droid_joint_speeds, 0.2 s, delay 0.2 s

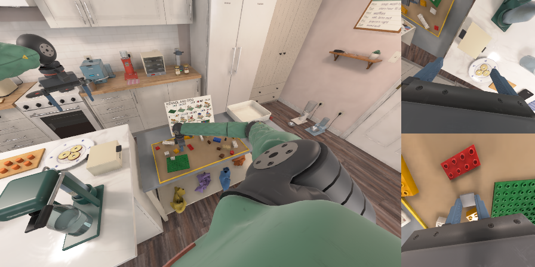R joints 35 54 -55 91 60 -78 -37, 728 -444 26, 0 0 -100, -93 38 0, 30. L joints 97 18 -89 76 -84 95 -122, 899 -36 533, 0 0 -100, 0 100 0, 110. Torso joints 867. Camera 126 -63 851, 52 -51 -69, -70 -71 1

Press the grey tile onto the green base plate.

[-0.01, 0.06, 0.00, 0.45, -0.03, -0.18, 0.49, 1.00, 0.00, 0.00, 0.00, 0.00, 0.00, 0.00, 0.00, 0.00, -0.004]
